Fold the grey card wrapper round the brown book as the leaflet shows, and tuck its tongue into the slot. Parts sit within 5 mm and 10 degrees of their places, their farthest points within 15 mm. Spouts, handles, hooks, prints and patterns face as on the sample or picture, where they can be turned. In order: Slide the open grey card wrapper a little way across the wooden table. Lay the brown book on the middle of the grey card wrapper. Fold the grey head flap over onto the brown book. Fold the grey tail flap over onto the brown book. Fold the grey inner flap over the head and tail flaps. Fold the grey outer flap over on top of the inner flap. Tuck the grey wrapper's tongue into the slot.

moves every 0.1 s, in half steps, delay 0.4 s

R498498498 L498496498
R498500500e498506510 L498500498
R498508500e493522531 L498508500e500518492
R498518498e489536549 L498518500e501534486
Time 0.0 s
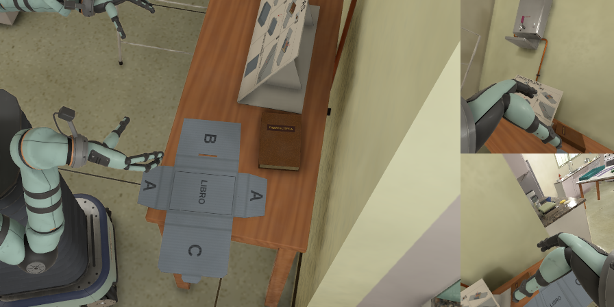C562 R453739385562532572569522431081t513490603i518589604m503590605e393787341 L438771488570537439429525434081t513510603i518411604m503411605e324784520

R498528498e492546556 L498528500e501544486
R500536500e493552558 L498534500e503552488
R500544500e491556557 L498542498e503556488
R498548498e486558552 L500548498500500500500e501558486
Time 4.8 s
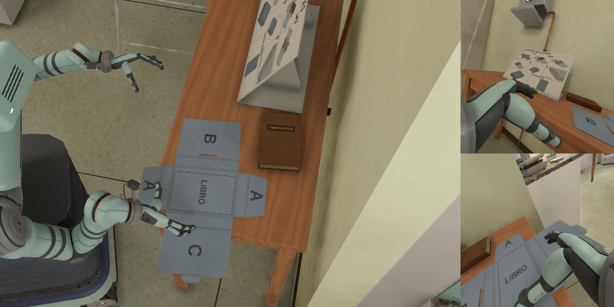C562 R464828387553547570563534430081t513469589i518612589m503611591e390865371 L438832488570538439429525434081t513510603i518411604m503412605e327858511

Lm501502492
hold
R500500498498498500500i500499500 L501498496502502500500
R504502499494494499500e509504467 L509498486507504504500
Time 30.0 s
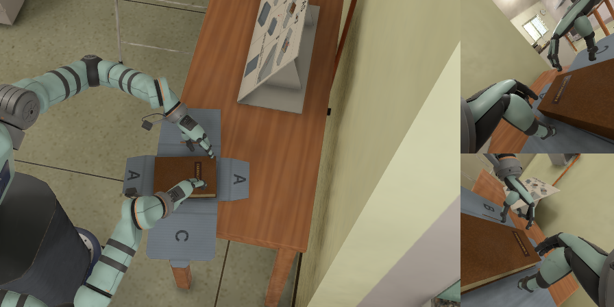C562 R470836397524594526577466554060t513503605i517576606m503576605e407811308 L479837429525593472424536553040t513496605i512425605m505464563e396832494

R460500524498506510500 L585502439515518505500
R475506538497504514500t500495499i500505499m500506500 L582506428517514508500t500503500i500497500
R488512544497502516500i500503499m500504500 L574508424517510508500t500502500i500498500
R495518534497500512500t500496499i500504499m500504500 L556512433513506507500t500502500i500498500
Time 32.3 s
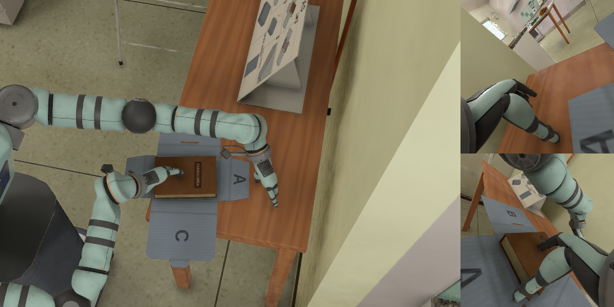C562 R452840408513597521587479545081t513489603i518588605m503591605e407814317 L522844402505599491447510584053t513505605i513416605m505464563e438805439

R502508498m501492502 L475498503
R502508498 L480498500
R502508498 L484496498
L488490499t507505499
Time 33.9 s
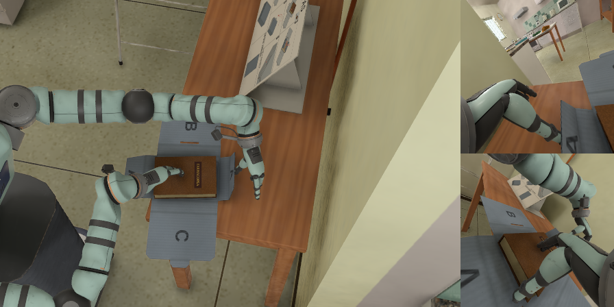C562 R453840408513597522586478545081t513489603i518588605m504589606e407814317 L509832403480595476447511584058t520510603i513416605m505464563e437807447

Rm500494501 L494496499500500502500t497498501
Lt496497501
Lt495497501
R498508500m500493501 Lt496497501
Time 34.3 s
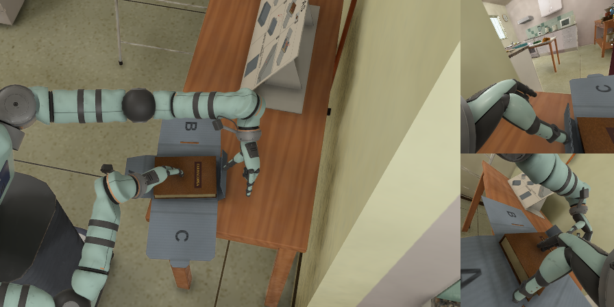C562 R452840408513597521587478545081t513489603i518588605m503591606e407814317 L503829403464587466446511584059t523511603i513416605m505464563e437805447

Lt496498501
Lt495498500
Rm500492502 L497500497
hold
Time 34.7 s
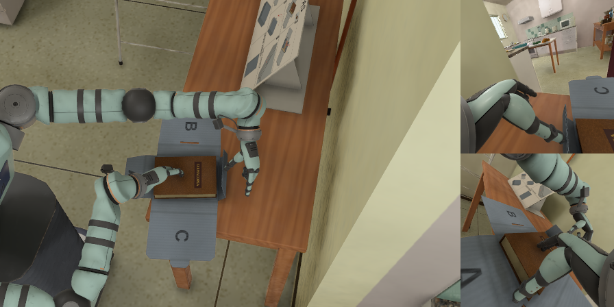C562 R452840408513597522587479545081t513489603i518588605m503591605e407815317 L503829403463586465446511584056t518508604i513416605m505464563e437804446

Lt499500500
Rm500491502 Lt500501500
Lt501501500
hold
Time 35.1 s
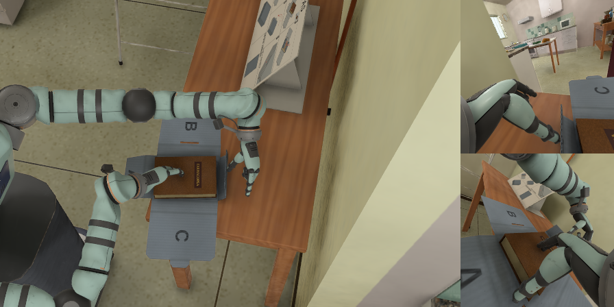C562 R452840408513597521587479545081t513489603i518588605m503591605e407815317 L503829403463586465446511584053t513505605i513416605m505464563e437804446

L490496500502500498500t502502500
Rm500490502 L478496499509500496500
L463496500515498495500t503502500
L452502502519498498500
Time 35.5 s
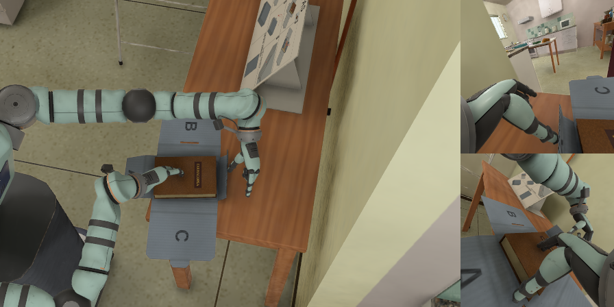C562 R452840409513597521587479545081t513489603i518588605m503591605e407815317 L503829403463586465446511584052t511505605i513416605m505464563e437804446

Rm501490503 L450508505518500502500
L455516508517502506500t502502499
Rm501489503 L463524510517504506500
L473526512517504506500t501503499
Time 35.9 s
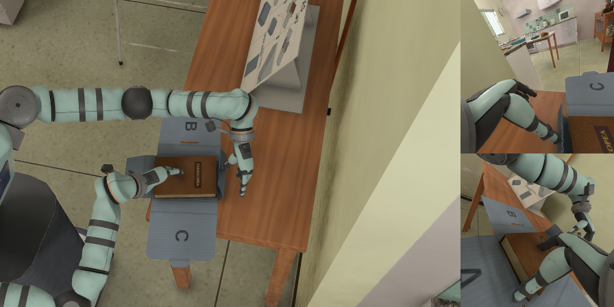C562 R452840409513597521587479545081t513489603i518588605m503591605e407815317 L498829403466590473446505584053t512505605i513416605m505464563e435810452

L480526514515504505500
L486526515513504505500t499502500
L489524512511506505500
Rm500489501 L494520509507504504500t498500500
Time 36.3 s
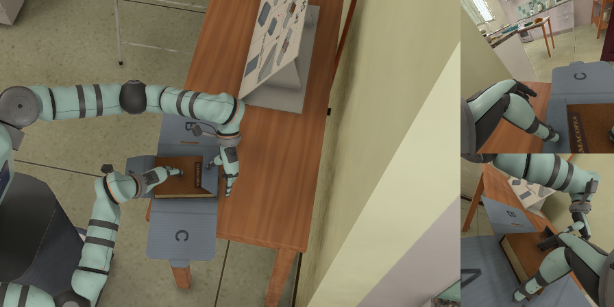C562 R452840408513597521587479545081t513489603i518588605m503591605e407814317 L489834406463592486447491585053t514505604i513416605m505464563e432815460

Rm500488501 L497516505503504503500
R498508500 Lt497500500
hold
L498502502500500500500t495499500
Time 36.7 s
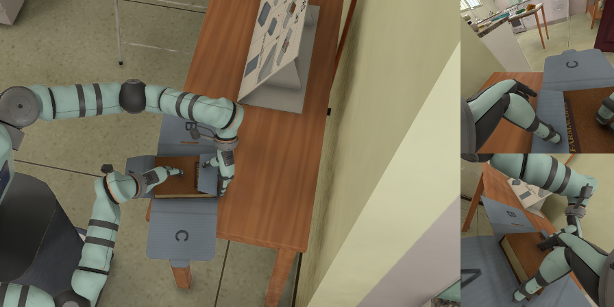C562 R452840408513597521587478545081t513489603i518588605m504591606e407815317 L487839409459591496451481585055t515507604i513416605m505464563e431815461

hold
R496502499 Lt494499499
R490490500499498504500
R479480502501496496500t500499499i500503499m501490501 Lt493498500
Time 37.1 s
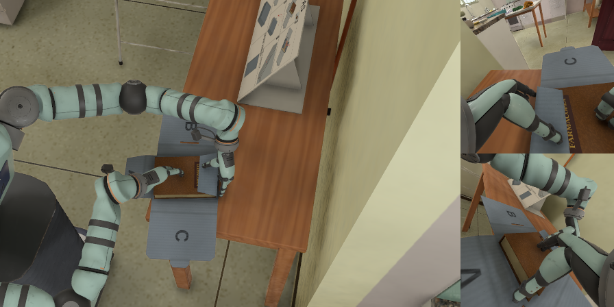C562 R452840408513597521587479545081t513489603i518588605m503590605e407814317 L487841409458591498452479585055t516507604i513416605m505464563e431815460

R460480505504494482500m500496500
R443486510507492471500t500498499i500504498m500509498e490524481 L496500501t492497500
R438490513509490467500t500498499i500502499m500512498e487532483 Lt491497500
R438490513509490467500t500497499i500502499m500511498
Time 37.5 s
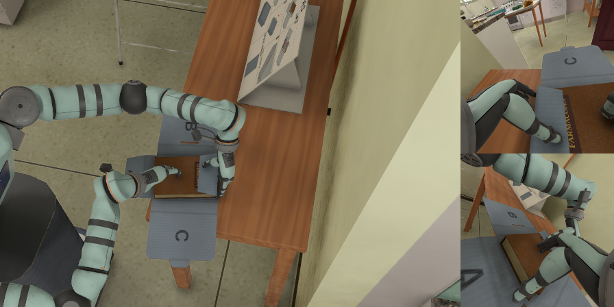C562 R451839409512597522586479546081t513489603i518588605m504582606e407814317 L487841409457590499452479585056t516508604i513416605m505464563e431815460

R438492513509490467500i500504498m500507498 Lt492497500
R442496512509490467500t500498498i500505497 Lt492497500
R451506510511492468500t500498499
R465516509513492468500m500501499e477538485 Lt491497500
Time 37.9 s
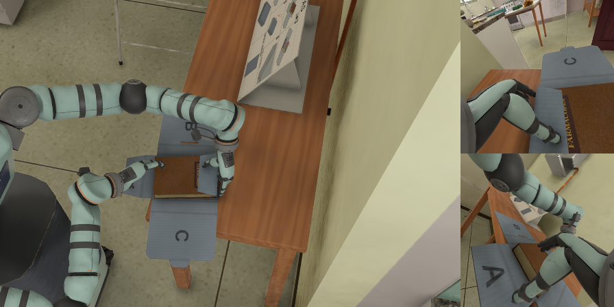C562 R440836411532591528576458549081t513487602i518590604m504590605e405819314 L486840409457590499452479585055t514507604i513416605m505464563e431815460

R483526504514494472500e478530481
R500528500513496480500 Lt491496500
R516514500
R523494499500498498500
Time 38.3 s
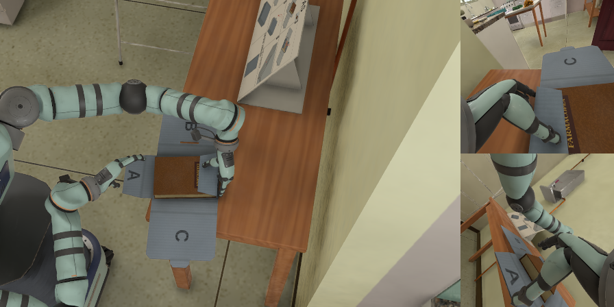C562 R429836414551578538560437549081t513485601i517591603m504594603e400829313 L486840409457590499452479585055t514507604i513416605m505464563e431815460

R521476498
R516466500
R519460498500500502500t498501500
R527456498499500506500e523456497 Lt492496500
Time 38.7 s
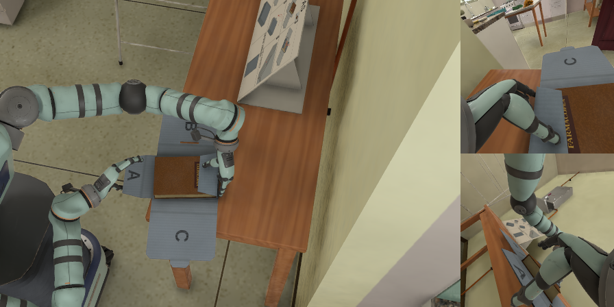C562 R430840414558568544550427546081t513484601i517591603m504595602e397833310 L486840409457590499452479585054t513507604i513416605m505464563e431815460

R535456500498498510500t496502500e528444496
R541458499497496514500e526440494
R550464497497496516500t495502500e524438493
R554470498498496518500e520438492 L502504500
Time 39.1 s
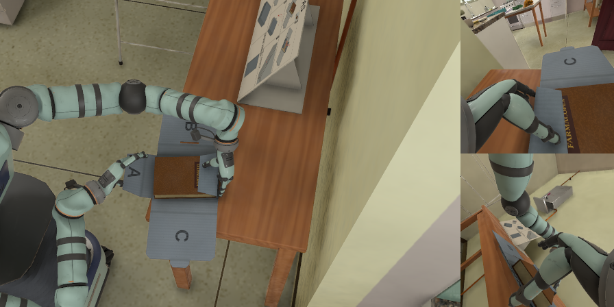C562 R434833414557569544551428547081t515483600i517591603m504595602e400829310 L486840409457590499452479585054t513506604i513416605m505464563e431815460

R556476496500496520500t495502500e515440495 Lt492495500
R554486498501496523500e513446497
R554496498501496523500
R552506495501496523500t498501501
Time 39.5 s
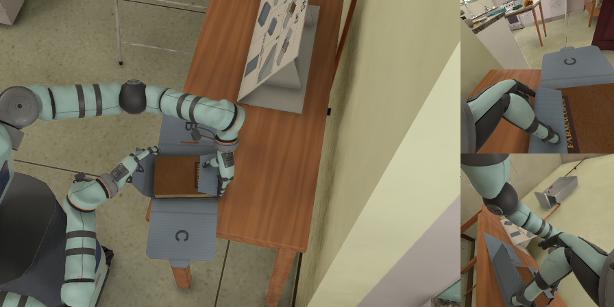C562 R443825414548576544558435550081t514484600i517592603m504595602e405816309 L486840409457590499452479585054t513506604i513416605m505464563e432815460

R544514495501498525500t498500501 L500502502t492494500
R538520496499498524500
R531528497499498524500 Lt492494500
R526530495499500522500
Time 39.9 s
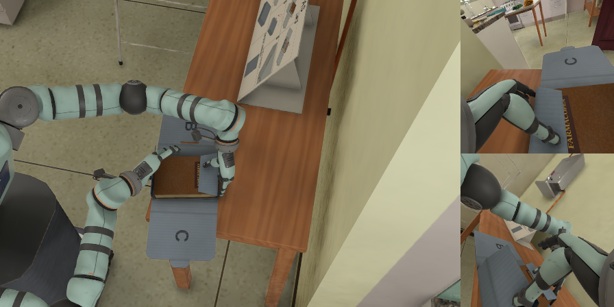C562 R454824414532583545567446551081t512485600i517592603m504595602e408804309 L487840409457590499452478585055t513507604i513416605m505464563e432815460

R517530496500500520500t496502500
R510528492502504521500 Lt492494501
R507522489506512520500t496502500e500502502 Lt492493501
R505516485508520518500
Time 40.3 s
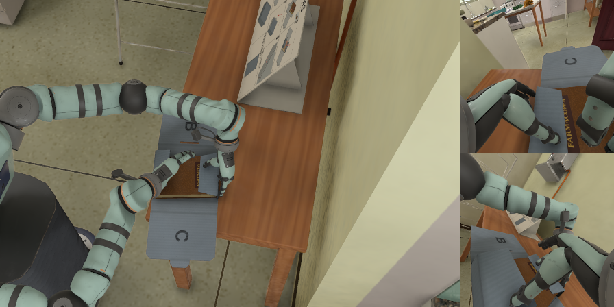C562 R461828413517587546575458552081t514483601i517592603m504595602e410797312 L487840409457590499452478585054t513506604i513416605m505464563e432815460

R506516481508524518500
R506516481511526517500 L500504500
R506516481515528516500t494499499
R504516480515530516500t493498498
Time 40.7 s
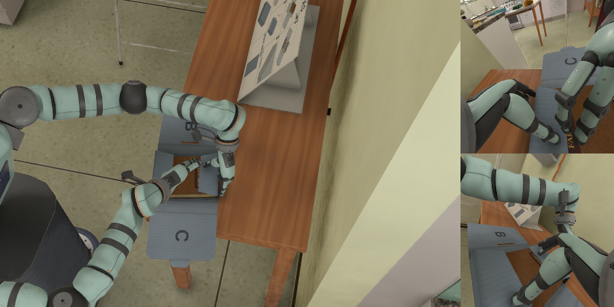C562 R464834411504588548584471546081t513485601i517592603m504595602e410795314 L487840409457590499452478585054t513506604i513416605m505464563e432815460

R502514482518530512500t492497498
R500512482519528508500t491497498
R500512482519528506500t490497498
R499512485517526506500t489497498 L500502502t492492500
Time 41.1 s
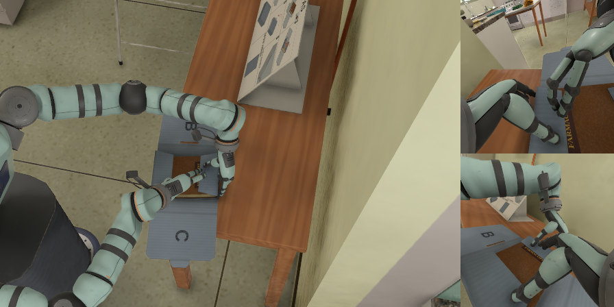C562 R466836407501584555595482525081t516487601i517592603m504595602e409799312 L487840409457590499452478585054t513506604i513416605m505464563e432815459

R500512492508514508500t488497498 L500500502
R498512498502504509500t488497498 L502494502497500497500
Rt488498498 L503482507495500495500
Rt489498498m497499501 L502472517490496492500
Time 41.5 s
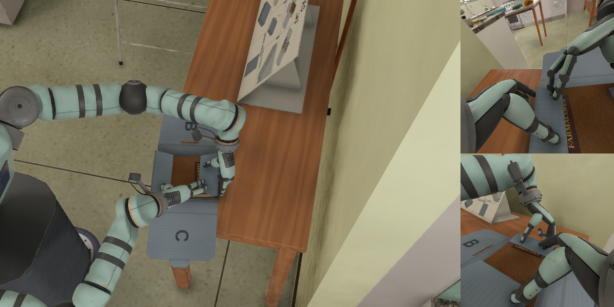C562 R466837404507576565599490502081t517485601i517592603m504595602e408807308 L487840409457590499452478585054t513506604i513416605m505464563e432815459

Rt489499498 L500464535481492484500t501500501
Rt488500499 L492466554478488479500t506506500i500499500
Rm496499502 L470480571482484480500t507506500
Rm495499502 L449492583487480483500t505505500
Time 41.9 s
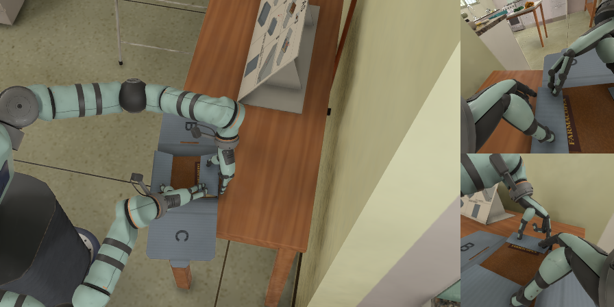C562 R466838403506574567600495497081t514483600i517593603m507596601e407809308 L487838411460591497451481585048t506500604i513416605m505464563e432814460

R498510502 L440496587491478484500
Rt488501498m494499501 L437500588493476486500t501502500e404530583
Ri500501499 L435502588491476486500e396532569
Ri500501499m494498501 L434506584493478486500t500502500i500499500e391534556
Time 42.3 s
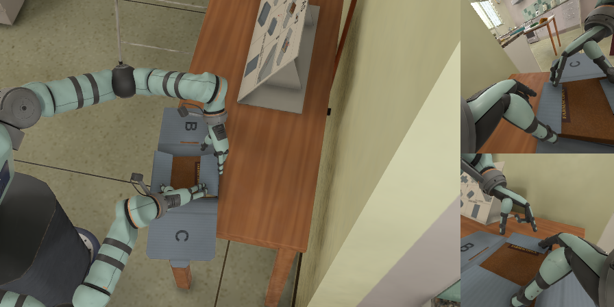C562 R467837403506574567600495497081t514483600i518593603m506595602e407809308 L484833423475595480440501580053t511505605i513415605m505464563e423819475

Rm494498501 L429512578493480486500e388542541
Ri500503498m494498501 L425520571495480487500t500502499i500498499e384552523
Rt490502499 L420528566497480485500
Rm493498501 L416530563497482485500i500497499
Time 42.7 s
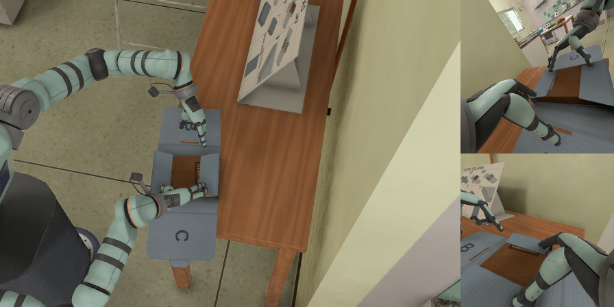C562 R466837403506574567600494497081t512483600i517592603m505595602e407809308 L470833443492595471428514568056t513507604i513415605m505464563e401825495

Rt490502500m493498501 L415532561497482485500t500501500e376556476
Rt490502500m493497501 L419536558497482485500t500501500e381558457
Rt491503500 L424542555495480485500t500501500i500497499e387558438
L437546545495480485500
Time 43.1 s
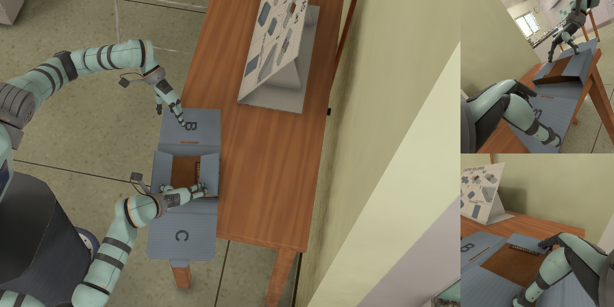C562 R466837403506574567600494497081t512483599i517591603m505595602e407809308 L456837457507595468422525557057t513509604i513415605m505464563e374836501

L464546525497486487500
L486536509498492491500
Rm493496501 L498518502499496496500
hold
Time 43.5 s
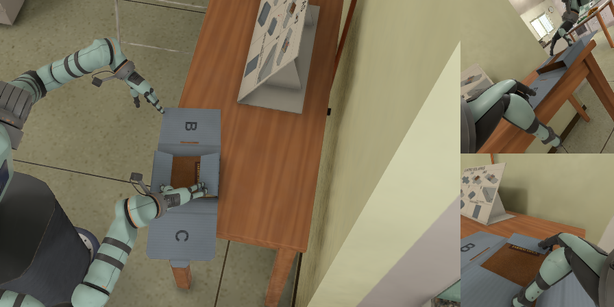C562 R466837403506574567600494497081t512483600i517591603m504596602e407808308 L437846471526591468418539542060t513510603i513412604m505464563e347849492

Rt492503500
hold
Rm492496501
hold
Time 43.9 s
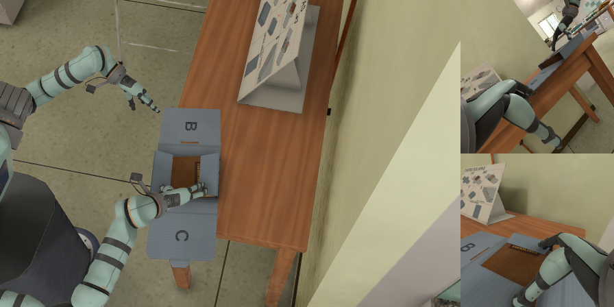C562 R466837403506574567600494498081t512483600i517591603m504596602e407808308 L434852473534589468418544537061t513511603i513411604m505464563e339855481

Rt492504501m492495502 L502498498
L504498499
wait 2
Rt493504500 L510508494
Rm492495501 L517518487
L525526481
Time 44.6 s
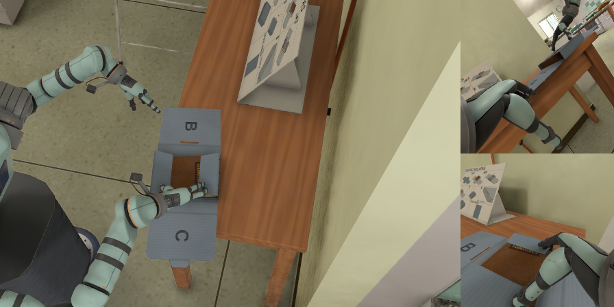C562 R466837403506574567600494498081t512484600i517592603m504596602e407808308 L434852473533589468418544537061t513511603i513411604m505464563e339855481

Rm492494501 L527528479e526522475
L525518481e525518481
L520498484e520506494
L510468490500500502500e516492518
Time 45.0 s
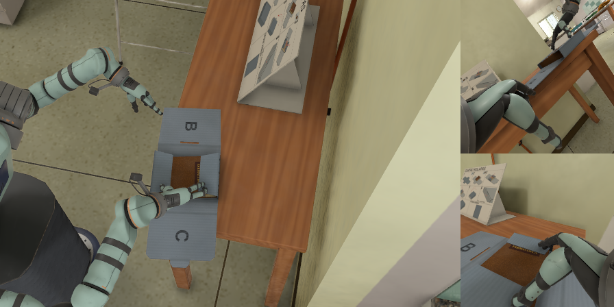C562 R466837403506574567600494498081t512484600i517592603m504596603e407808308 L436855472533589468418544537061t513511603i513411604m505464563e341857480

L502444492500504502500e516478538
Rt493505500m492493501 L499430485497510505500e522466556
L501424476494514509500
Rt494504501 L502428462492518510500
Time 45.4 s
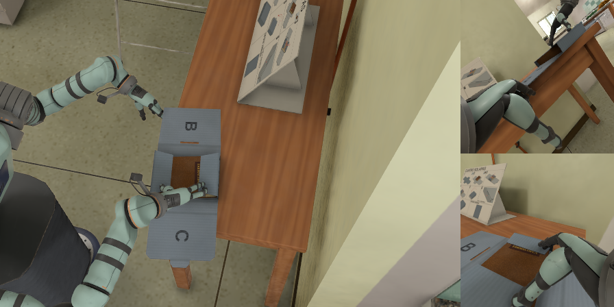C562 R466837403506574567600494498081t512484600i517592603m504596602e407808308 L442858468533589468418544537061t513511603i513411604m505464563e346860477

L505434450490522510500i500499500
Rm493492502 L520438449487522511500
Rt494504501 L535440454485522511500e581460532
L548444459485520511500e590464520
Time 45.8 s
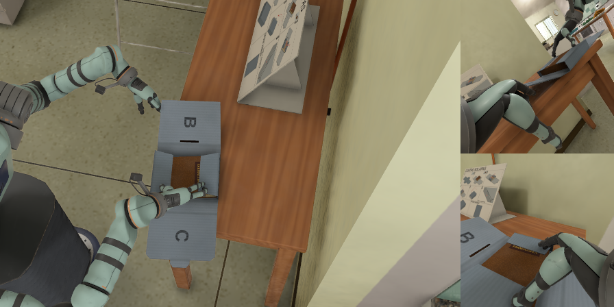C562 R466837403506574567600494498081t512484600i517592603m503596602e407808308 L442844465527589464419542541061t513511603i513412604m505464563e350852488

L556452461486518509500
L559466456486516507500i500497499
L558480449488514508500i501497499
L559490448490514508500i501497499
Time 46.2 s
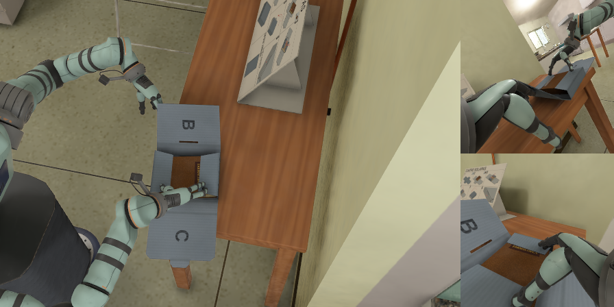C562 R466837403506574567600494498081t512484600i517593603m503595602e407808308 L445831454513587452423539551060t513510603i513412604m505464563e364842498

L557498445492512507500
L553510446494510507500e566502461
Rt494505501 L548522449498508510500e559508458
L538532457499506512500
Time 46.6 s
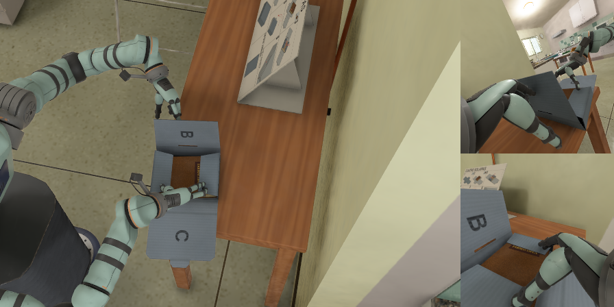C562 R466837403506574567600494498081t512483600i517593603m503595602e407808308 L458823444499582443427539557061t513510603i513411604m505464563e383835499

R498512500 L526538467500502516500
R498504498500502500500 L513536478502502519500i499500500
R499496494m493492503 L505532489502502519500i499501500
R499486469e497486475 L499526494498500516500
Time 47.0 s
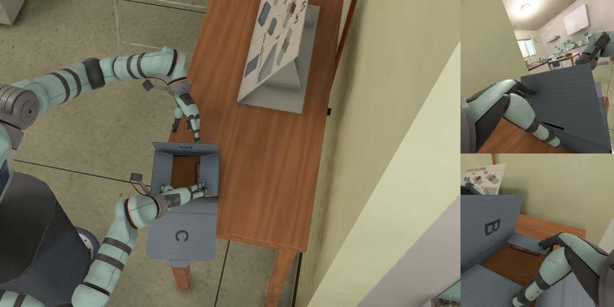C562 R466837403506574567600494498081t512484600i517593603m503595602e407808308 L468824434490579440430537561061t513510603i513410603m505464563e398834492

R493480439500502502500t497504501i500500499m495493502e491478449 L497522495497498516500
R489484413496510507500t499503501m498497501 L497524493493500515500i499502501
R486492398493518513500t504500501i500498500m504502500 L497526493489502512500
R482498396490524516500t505498501m505504499 L495522495495494513500i498503501
